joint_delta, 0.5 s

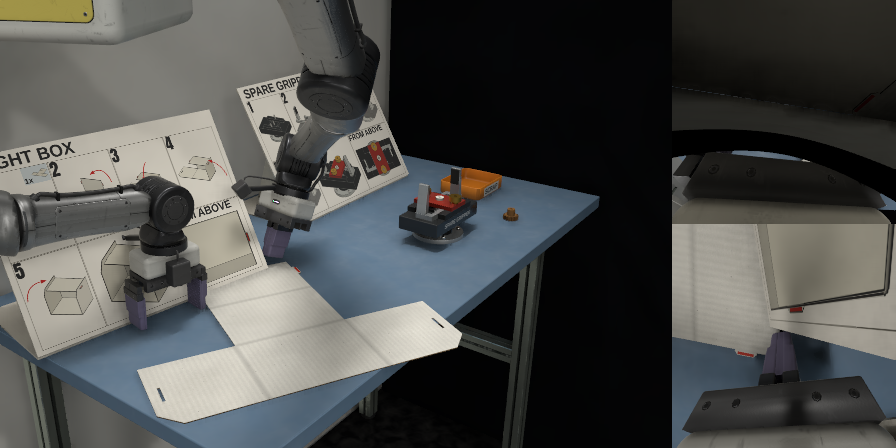R joints 47 8 -85 35 87 -67 -126, 491 -100 27, -34 21 -92, 52 85 0, 0. L joints -8 -5 -34 86 -9 -84 90, 267 5 15, -3 2 -100, 82 -57 -3, 94. Torso joints 576. Base. Camera -692 -475 584, 90 20 -38, 21 -98 0

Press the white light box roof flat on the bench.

R495508497525493505518501 L509494501486500504500500 B500500500
